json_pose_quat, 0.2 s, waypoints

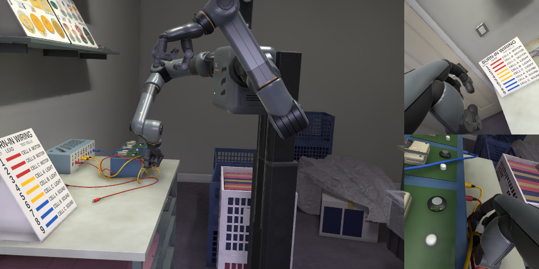R 371 -279 852, 33 -6 -94, -60 -79 -16, 0, tips 12 38 106, 25 54 110, 6 45 63, -14 43 56. L 389 440 1299, 20 -2 -98, -97 11 -20, 10, tips 18 -28 107, 26 -65 109, 6 -44 75, -13 -40 67. Base. Camera 548 1568 1307, -22 -96 -16, -98 22 4
{"right": {"position": [0.371, -0.279, 0.852], "rotation": [0.027, -0.931, 0.325, -0.166], "gripper": 0.000, "thumb": [0.012, 0.038, 0.106], "index": [0.025, 0.054, 0.110], "middle": [0.006, 0.045, 0.063], "ring": [-0.014, 0.043, 0.056]}, "left": {"position": [0.389, 0.440, 1.299], "rotation": [0.068, -0.662, 0.742, -0.076], "gripper": 0.010, "thumb": [0.018, -0.028, 0.107], "index": [0.026, -0.065, 0.109], "middle": [0.006, -0.044, 0.075], "ring": [-0.013, -0.040, 0.067]}, "base": [0.000, 0.000, 0.000]}

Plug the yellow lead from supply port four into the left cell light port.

{"right": {"position": [0.375, -0.279, 0.852], "rotation": [0.029, -0.931, 0.322, -0.170], "thumb": [0.021, 0.056, 0.095], "index": [0.023, 0.033, 0.094], "middle": [0.006, 0.045, 0.064], "ring": [-0.013, 0.043, 0.056]}, "left": {"position": [0.392, 0.440, 1.298], "rotation": [0.066, -0.662, 0.742, -0.075], "thumb": [0.017, -0.028, 0.107], "index": [0.025, -0.065, 0.108], "middle": [0.006, -0.044, 0.074], "ring": [-0.013, -0.040, 0.066]}}
